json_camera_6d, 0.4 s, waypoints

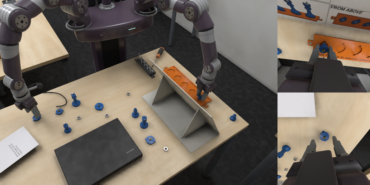R -543 102 1092, 0 66 75, -85 -39 35, 58. L 351 18 1192, -1 66 75, -52 -65 56, 30. Base. Camera 942, 0 -67 -75
{"right": {"position": [-0.543, 0.102, 1.092], "rotation": [-0.524, 0.638, -0.565, -0.852, -0.391, 0.348], "gripper": 0.058}, "left": {"position": [0.351, 0.018, 1.192], "rotation": [-0.856, 0.386, -0.345, -0.518, -0.648, 0.558], "gripper": 0.030}, "base": [0.000, 0.000, 0.000]}

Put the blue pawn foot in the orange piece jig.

{"right": {"position": [-0.543, 0.102, 1.092], "rotation": [-0.516, 0.642, -0.567, -0.857, -0.386, 0.343], "gripper": 0.058}, "left": {"position": [0.351, 0.029, 1.205], "rotation": [-0.850, 0.392, -0.351, -0.527, -0.642, 0.557], "gripper": 0.020}, "base": [0.000, 0.000, 0.000]}
